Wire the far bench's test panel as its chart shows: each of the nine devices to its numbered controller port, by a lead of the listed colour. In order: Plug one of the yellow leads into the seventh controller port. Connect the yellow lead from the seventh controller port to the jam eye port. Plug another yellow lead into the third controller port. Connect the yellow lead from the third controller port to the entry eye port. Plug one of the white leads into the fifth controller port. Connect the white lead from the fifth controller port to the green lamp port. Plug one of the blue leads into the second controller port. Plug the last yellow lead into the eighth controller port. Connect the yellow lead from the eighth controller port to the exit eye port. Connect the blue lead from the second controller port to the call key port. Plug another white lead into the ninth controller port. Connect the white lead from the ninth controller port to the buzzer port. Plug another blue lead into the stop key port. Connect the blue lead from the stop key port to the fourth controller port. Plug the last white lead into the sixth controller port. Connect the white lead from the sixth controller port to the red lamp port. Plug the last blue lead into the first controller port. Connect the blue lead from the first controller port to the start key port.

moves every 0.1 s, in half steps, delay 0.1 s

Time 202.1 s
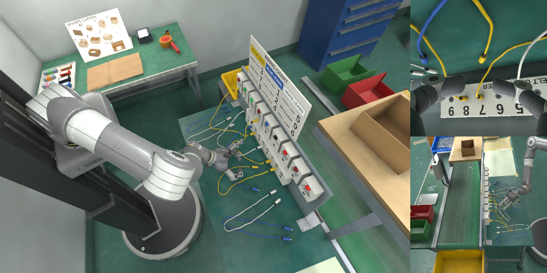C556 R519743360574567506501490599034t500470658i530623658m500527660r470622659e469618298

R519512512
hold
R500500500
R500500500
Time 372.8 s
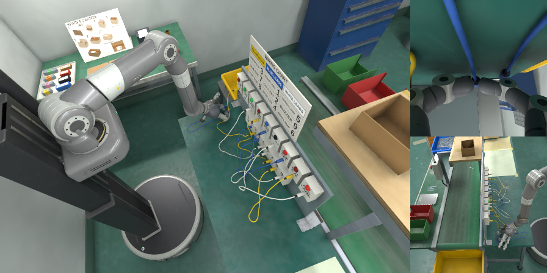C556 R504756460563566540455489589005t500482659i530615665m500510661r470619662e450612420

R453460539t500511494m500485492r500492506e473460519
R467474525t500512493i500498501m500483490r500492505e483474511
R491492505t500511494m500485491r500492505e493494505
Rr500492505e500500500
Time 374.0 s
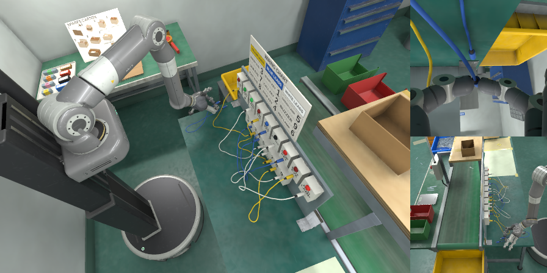C556 R487742464566564540455490589004t500482660i530602674m500509661r470600675e440599426

R449448438491518486500t500517489m500476483r500499500
R470456421488524485500t500519487m500473480r500499500e457472516
R492468411484528487500t500520486m500471478r500498501e470482511
R511484404484530491500r500497501e485494506
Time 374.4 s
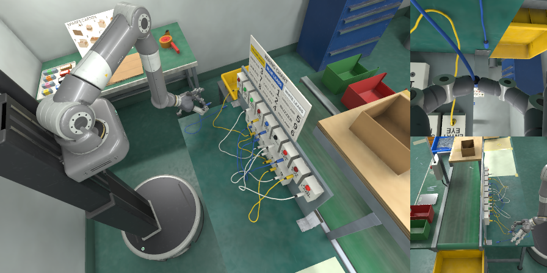C556 R476731453574560531463497593004t500482660i530603673m500509661r470600674e430591430

R525496403485528495500e502502499
R536504403486526497500t500521485e515510494
R544510406486526497500m500472479r500497501e524516491
R555518419487522499500e537520484
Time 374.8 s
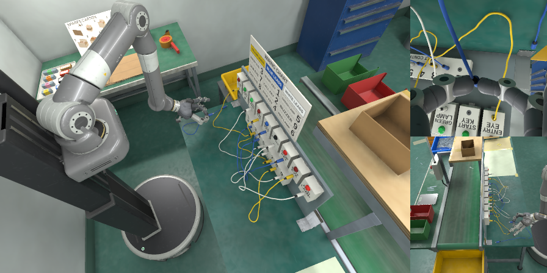C556 R480729429581558505485511598004t500481660i530603673m500509661r470597676e430590430

R567526434485518501500t500520486i500504497m500474481
R578534462487512505500m500473480
R587538493490502508500t500521485m500472479
R586536523493492511500e550516468
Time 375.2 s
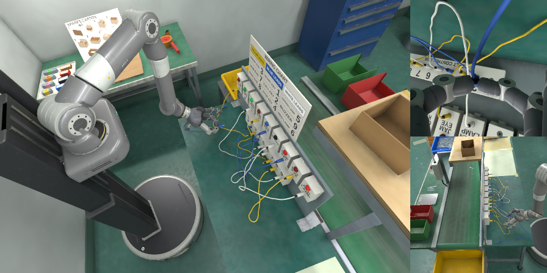C556 R495734414581558489498521598004t500482660i530602674m500509661r470594676e439595426

R579530540496484512500e546510468
R566520528499474509500e546506463
R554510507500468506500t500522485m500470478e546500459
R544504492501466504500e547494454
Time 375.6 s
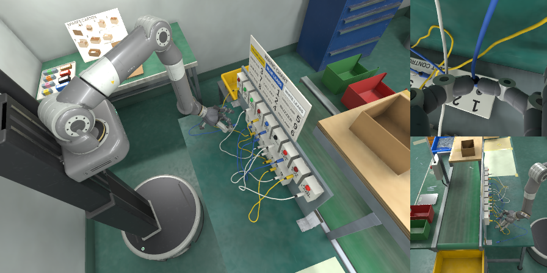C556 R512741420577563495486525596004t500482660i530601674m500509661r470594676e449599419

R534502487501468504500
R518502491501480504500
hold
R498498501502498499500t500522485m500473480
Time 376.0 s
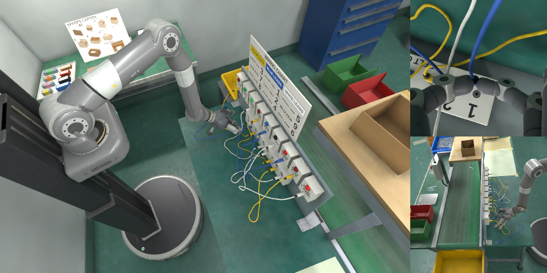C556 R520742419575565510466525591003t500481661i530601674m500508661r470594676e457599412

R498498501t500518488i500505497m500477485r500497501
Rt500515491i500503498m500482489r500495502
R500500500t500513492i500504497m500484491r500497501
Ri500505497r500500501
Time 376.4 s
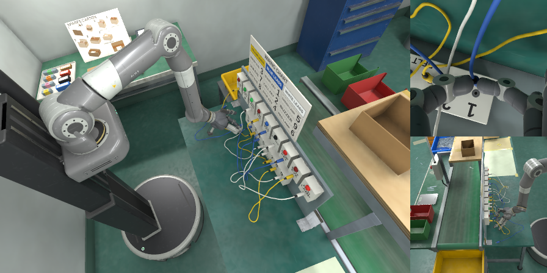C556 R520742419575565511465524591003t500481661i530602674m500508661r470592677e457599411

Rr500502499
hold
R507494502496500500500
R518480508489502498500i500502499r500502499
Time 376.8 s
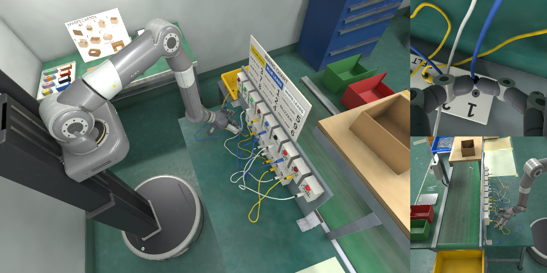C556 R520742419575565511465524591003t500481661i530606672m500508661r470592677e457599411

R524476512489502498500
R521486511t500515490m500481488
R517496506498500501500t500513492m500484490
R512498504
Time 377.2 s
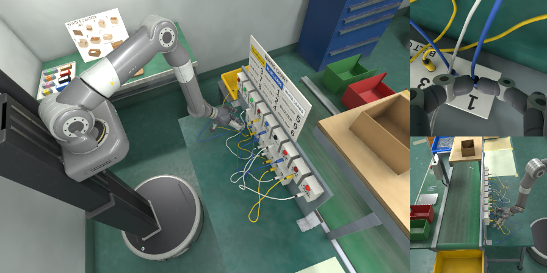C556 R524739421576565507466530589003t500481661i530606671m500508661r470594676e454597414

R508500503
R508500503
R510500503502498493500t500515490m500481488
R507500502507494478500t500517489m500479486r500501500
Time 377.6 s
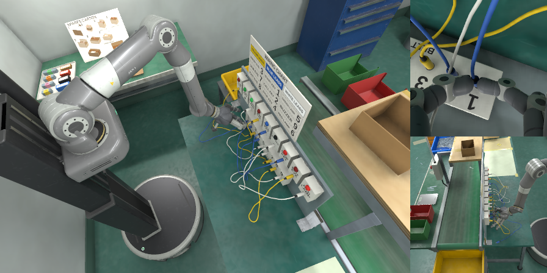C556 R526739421575565506466531589004t500481661i530606672m500508661r470594676e454597414

R506502504512490470500t500519488m500476484e506554504
R504504505513488467500t500520487m500474482
R503502507513488465500t500522485m500472479
R504502509513490465500t500523484m500471478
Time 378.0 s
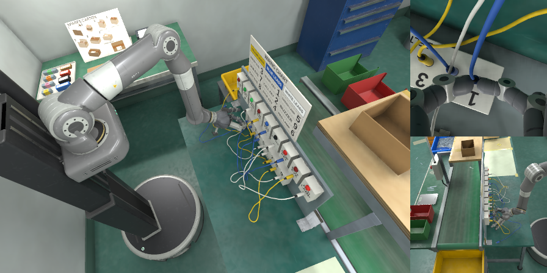C556 R526739421586549515467531589003t500481661i530606672m500508661r470595676e454607415

R504502511513488465500e499582498
R504504511513488465500e501582491
R506502511509490473500
R510500509505494485500
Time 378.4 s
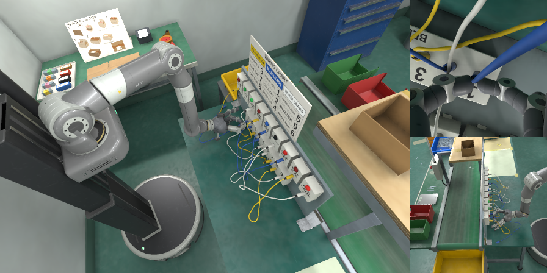C556 R526739422593526525468531590004t500481661i530606672m500508661r470595676e454624416

R514498510
R519498510
R521498511
R521500509
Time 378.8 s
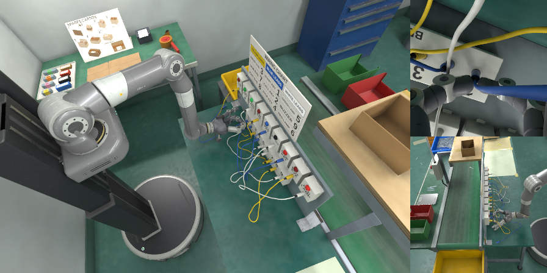C556 R526739423594519527468531590004t500481660i530606672m500509661r470595676e453628415

R520498507
hold
R517498506
R513498506
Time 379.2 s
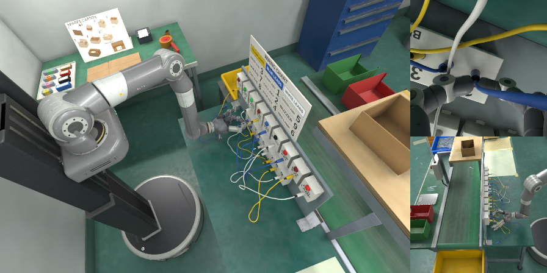C556 R527739424594519527468531590004t500482660i530606672m500509661r470595676e453628415

R508498503
R505500502
R503500501
hold
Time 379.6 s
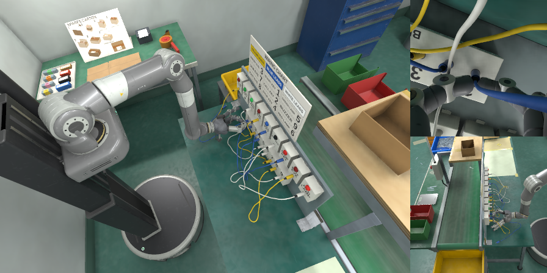C556 R527739424594519527468531590004t500482660i530606672m500509661r470595676e453628415

hold
R502500499
R499498498
hold
R500500500t500519487i500501499m500473481r500498501
R503500501m500474482
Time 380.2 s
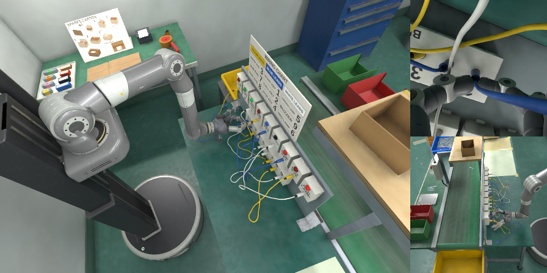C556 R527739424594519528467531589004t500482661i530606672m500509662r470595676e453628415

R507500502t500518488m500475482
R510500503t500516490m500479486r500498500
R515498505t500517489m500476484r500500499
R517498506t500519488m500474482
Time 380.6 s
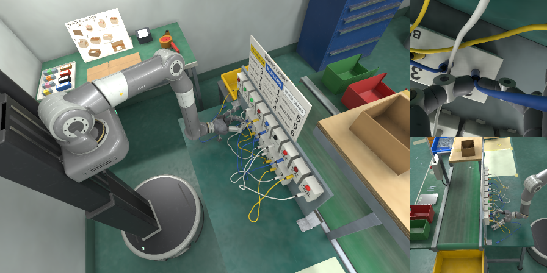C556 R527739424594519528467531589004t500482660i530602674m500509662r470593677e453628415

R520498507t500521487m500471480r500502499
Rt500522486m500469477
Ri500506496
R513500506r500501500
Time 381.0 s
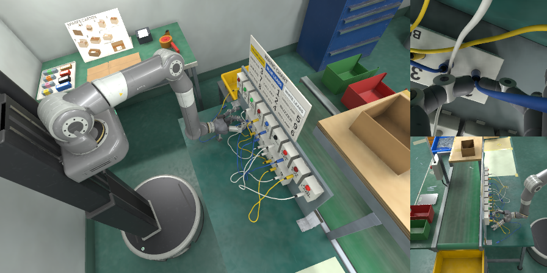C556 R527739424594519527468531589004t500482660i530602674m500510662r470594676e453628415

R508500503
R505500502
R503500501
R503500501
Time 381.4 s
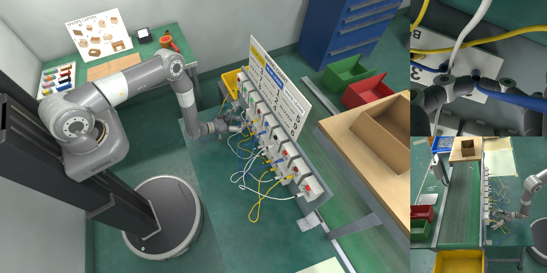C556 R527739424594519528468531589004t500482660i530603673m500509662r470595676e453628415

R503500501
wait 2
R505500502t500520487i500504498m500472479r500503499
R508500503t500511492i500508495m500485488r500514493
R505500502t500501497i500515489m500502496r500521488
R503500501t500497498i500512491m500508498r500516490
